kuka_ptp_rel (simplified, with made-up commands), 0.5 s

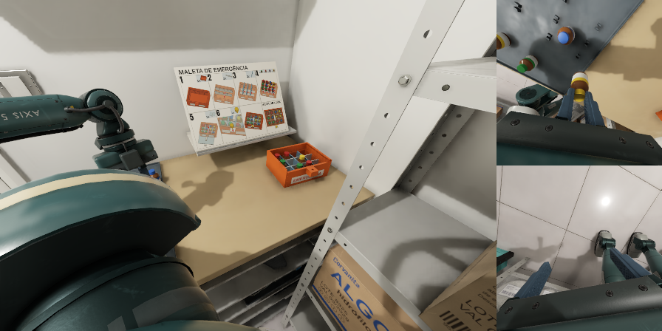R joints -58 4 8 81 -158 25 -39, -104 -301 478, -1 0 -100, -31 95 0, 110. L joints 68 139 -73 124 -60 85 -101, 138 477 998, 2 -27 -96, 100 6 0, 19. Torso joints 370. Base. Head 46 35. Camera 91 63 1314, 57 58 -58, 72 -70 0

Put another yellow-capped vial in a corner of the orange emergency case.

R: PTP_REL {A1 0.09, A2 0.06, A3 -0.05, A4 -0.15, A5 0.08, A6 -0.06, A7 -0.02}
L: PTP_REL {A1 -0.09, A2 0.34, A3 2.55, A4 -0.37, A5 1.49, A6 2.02, A7 0.47}
L: GRIP(0.0)
SET_base({forward 0.0, left 0.0, turn_left -0.13})
